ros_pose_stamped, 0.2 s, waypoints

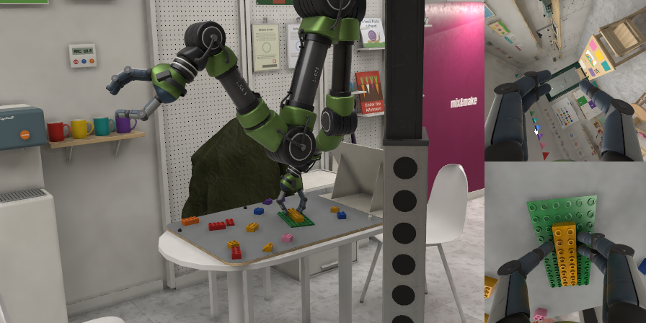R 314 -470 771, -3 0 -100, -87 -49 3, 37, tips 0 -27 144, 12 27 146, -12 27 147. L 491 550 1322, 91 28 -29, -39 38 -84, 43, tips 0 30 145, 12 -29 146, -12 -29 146. Base. Camera -111 1639 1422, 28 -94 -20, -96 -28 -4
right_pose: {position: {x: 0.3141, y: -0.4700, z: 0.7715}, orientation: {x: 0.862, y: -0.506, z: -0.012, w: 0.009}}
right_gripper: {position: 0.0367}
right_thumb: {thumb_x: 0.0000, thumb_y: -0.0268, thumb_z: 0.1443}
right_index: {index_x: 0.0115, index_y: 0.0269, index_z: 0.1462}
right_middle: {middle_x: -0.0115, middle_y: 0.0272, middle_z: 0.1467}
left_pose: {position: {x: 0.4907, y: 0.5499, z: 1.3221}, orientation: {x: -0.509, y: 0.623, z: -0.224, w: 0.551}}
left_gripper: {position: 0.0428}
left_thumb: {thumb_x: 0.0000, thumb_y: 0.0305, thumb_z: 0.1453}
left_index: {index_x: 0.0115, index_y: -0.0294, index_z: 0.1463}
left_middle: {middle_x: -0.0115, middle_y: -0.0294, middle_z: 0.1463}
base: {forward: 0.0000, left: 0.0000, turn_left: 0.000}

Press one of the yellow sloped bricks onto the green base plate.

right_pose: {position: {x: 0.3140, y: -0.4700, z: 0.7713}, orientation: {x: 0.862, y: -0.506, z: -0.012, w: 0.009}}
right_gripper: {position: 0.0408}
right_thumb: {thumb_x: 0.0000, thumb_y: -0.0299, thumb_z: 0.1458}
right_index: {index_x: 0.0115, index_y: 0.0280, index_z: 0.1462}
right_middle: {middle_x: -0.0115, middle_y: 0.0280, middle_z: 0.1466}
left_pose: {position: {x: 0.4906, y: 0.5500, z: 1.3221}, orientation: {x: -0.509, y: 0.623, z: -0.224, w: 0.551}}
left_gripper: {position: 0.0431}
left_thumb: {thumb_x: 0.0000, thumb_y: 0.0302, thumb_z: 0.1455}
left_index: {index_x: 0.0115, index_y: -0.0297, index_z: 0.1463}
left_middle: {middle_x: -0.0115, middle_y: -0.0297, middle_z: 0.1463}
